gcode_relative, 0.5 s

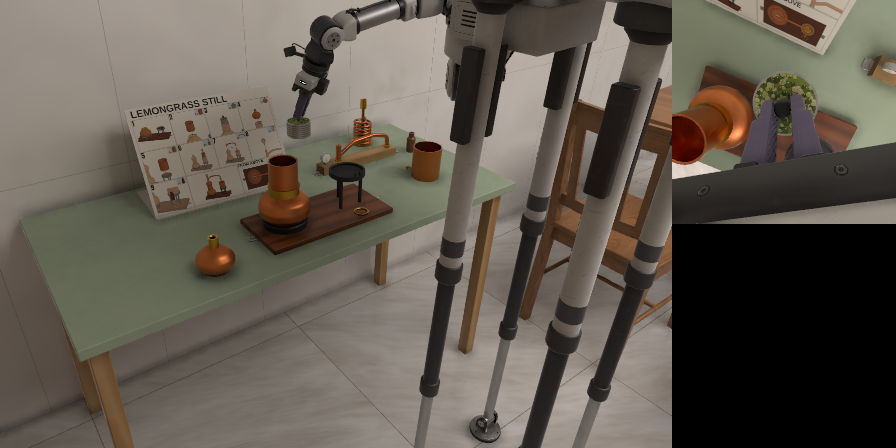R 670 143 984, 30 17 -94, 50 -87 0, 14. Base. Camera -475 978 1493, 65 -55 -52, -64 -77 1

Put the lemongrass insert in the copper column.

G91 G1 X-40.0 Y40.7 Z19.5 A0.3 B-0.2 C5.0 S0.0
